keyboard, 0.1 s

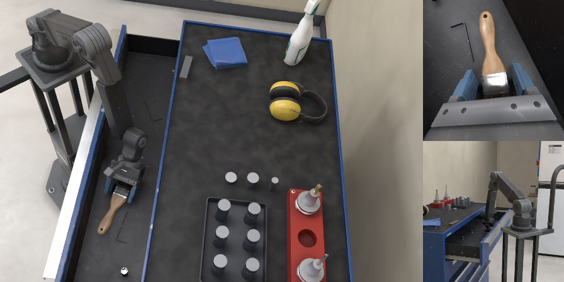R -151 1302 619, -24 75 -62, -93 0 36, 68. Camera 2084, 9 84 53, 99 -10 0

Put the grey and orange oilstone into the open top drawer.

> r16 e1
